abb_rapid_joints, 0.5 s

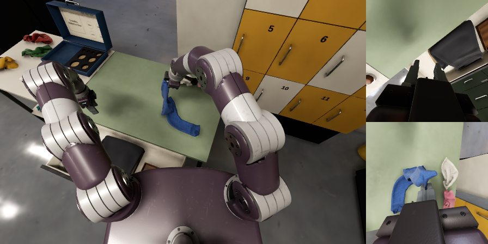R joints -24 40 22 70 7 18 -69, 598 60 395, 43 23 -87, 90 -10 42, 4. L joints 32 59 8 67 1 46 -103, 501 463 315, 1 0 -100, -94 -34 -1, 40. Torso joints 839. Base. Head 0 60. Camera 11 2 1025, 50 0 -87, 0 -100 0
T_ROB_R: MoveAbsJ [-24.0,40.4,22.3,70.4,6.7,17.7,-69.1], vmax, fine, tool0;
T_ROB_R: g_MoveTo 3.8;
T_ROB_L: MoveAbsJ [32.2,58.6,8.3,66.9,0.8,45.7,-103.0], vmax, fine, tool0;
T_ROB_L: g_MoveTo 39.7;
Set_torso [838.6];
Set_base [0.0,0.0,0.0];
Set_head [-0.1,60.0];

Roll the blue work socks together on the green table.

T_ROB_R: MoveAbsJ [-23.8,41.6,24.4,71.9,3.5,20.0,-84.2], vmax, fine, tool0;
T_ROB_R: g_MoveTo 0.0;
Set_base [-0.1,0.0,0.0];
